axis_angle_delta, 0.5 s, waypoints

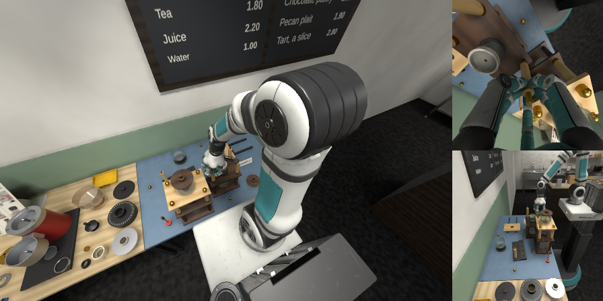R 390 53 308, 0 18 -98, 1 98 18, 16, tips 0 -16 146, 15 -5 146, 9 13 146, -10 13 146, -15 -5 146. Base. Head -25 52. Camera 9 155 972, 56 -26 -79, -42 -91 0

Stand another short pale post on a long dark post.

position: 0.1 -0.1 -1.3; rotation: 0.88 0.45 -0.16 0.4; gripper: 0.1; thumb: 0.0 1.9 -1.2; index: -2.6 0.8 -1.8; middle: -1.6 -2.0 -1.7; ring: 1.7 -2.2 -1.9; little: 2.5 0.7 -1.7
base: 0.0 0.0 0.0
